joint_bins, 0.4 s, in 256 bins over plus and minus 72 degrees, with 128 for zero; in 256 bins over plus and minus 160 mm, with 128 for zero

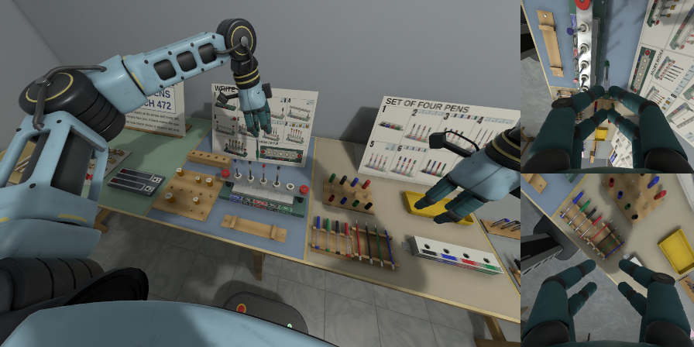R joints 142 67 -125 119 112 -93 87, 391 -278 258, 0 0 -100, 76 -65 0, 30, tips 19 -23 131, 19 23 131, -19 24 131, -19 -23 131. L joints 104 36 -90 81 -72 87 54, 543 125 258, 4 -25 -97, 99 14 1, 4, tips 19 9 131, 19 -11 132, -19 -6 130, -19 6 130. Torso joints 654. Base. Head 15 50. Camera 128 20 567, 62 17 -77, 26 -97 0

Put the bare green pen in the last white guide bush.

128 128 128 128 128 128 128 69 128 128 128 128 128 128 128 128 128 128 128 128 132 112 129 135 128 124 153 0 128 128 128 128 128 128 128 128 128 128 128 128 128 128 128 128 128 128
